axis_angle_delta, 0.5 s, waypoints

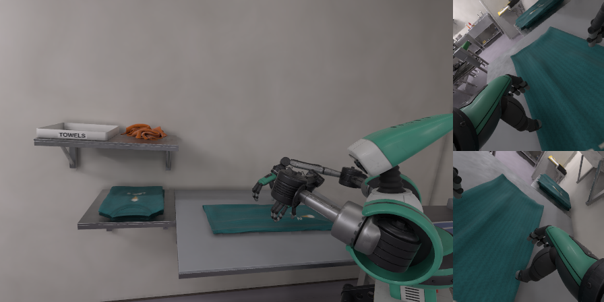R 607 -275 882, -5 4 -100, 70 71 -1, 76, tips 15 2 125, 21 92 126, 4 92 125, -13 93 122, -27 91 108. L 450 -131 882, 7 -8 -99, -72 -70 0, 75, tips 15 -2 124, 21 -92 125, 4 -92 125, -12 -92 122, -27 -91 109. Base. Camera 137 896 1354, 52 -83 -19, -84 -54 9

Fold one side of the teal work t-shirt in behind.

right position: -0.1 -0.2 -3.9; rotation: 0.17 0.98 -0.04 0.7; gripper: 7.7; thumb: 0.0 -0.1 0.0; index: 0.0 0.0 0.0; middle: 0.0 0.1 0.0; ring: 0.0 0.1 0.0; little: -0.1 0.4 -0.1
left position: 0.1 0.1 -3.6; rotation: -0.43 -0.57 -0.70 0.1; gripper: 7.7; thumb: 0.0 0.1 0.0; index: 0.0 -0.1 0.0; middle: 0.0 -0.1 0.0; ring: 0.0 0.0 0.0; little: -0.1 -0.5 -0.1
base: 0.0 0.0 0.0
